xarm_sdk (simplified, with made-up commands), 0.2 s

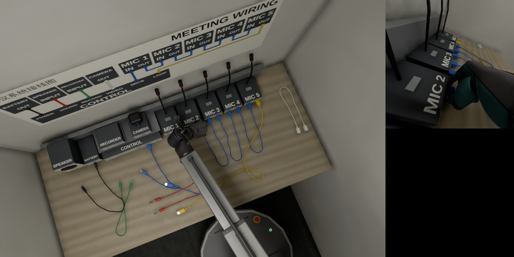R 851 -31 32, 31 -8 -95, -22 -98 1, 0, tips 7 36 119, 16 65 122, 7 32 74, -7 28 69, -16 29 61. Base. Camera 611 104 1404, 17 -7 -98, -42 -91 0
arm.set_servo_cartesian([851.1, -31.5, 32.3, 179.4, -18.4, -12.3])
arm.set_gripper_position(0)
arm.move_thumb(7.5, 35.8, 119.5)
arm.move_index(15.9, 64.8, 122.4)
arm.move_middle(6.8, 31.8, 73.9)
arm.move_ring(-7.4, 27.7, 69.4)
arm.move_little(-16.3, 29.0, 60.9)
base.move(0.0, 0.0, 0.0)

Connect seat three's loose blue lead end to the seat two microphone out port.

arm.set_servo_cartesian([848.7, -30.9, 38.2, 179.3, -18.4, -12.2])
arm.set_gripper_position(13)
arm.move_thumb(8.5, 31.8, 119.5)
arm.move_index(15.9, 68.8, 122.4)
arm.move_middle(6.7, 31.9, 74.2)
arm.move_ring(-7.7, 28.0, 68.5)
arm.move_little(-16.5, 29.1, 61.9)
